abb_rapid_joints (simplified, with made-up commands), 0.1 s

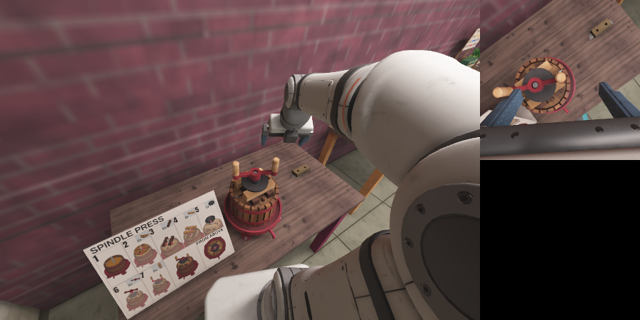R joints 10 -14 124 0 44 0, 450 -70 466, 41 -7 -91, -17 -98 0, 110. Torso joints 537. Base. Camera 5 137 833, 72 -11 -69, -15 -99 0
MoveAbsJ [10.2,-13.5,124.3,0.2,44.4,-0.3], v10, fine, tool0;
g_MoveTo 110.0;
Set_torso [536.6];
Set_base [0.0,0.0,0.0];

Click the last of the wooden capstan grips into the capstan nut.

Stop;
